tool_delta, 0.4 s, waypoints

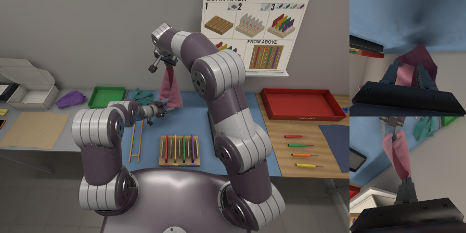R -27 473 598, 4 86 52, -90 -20 39, 1. L -33 775 570, 68 48 56, -63 -1 77, 47. Base. Head 5 57. Camera 1676, 0 84 54, 100 0 0

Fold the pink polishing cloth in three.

R500500500500500500499 L501502505500500500469 B500500500 E501500
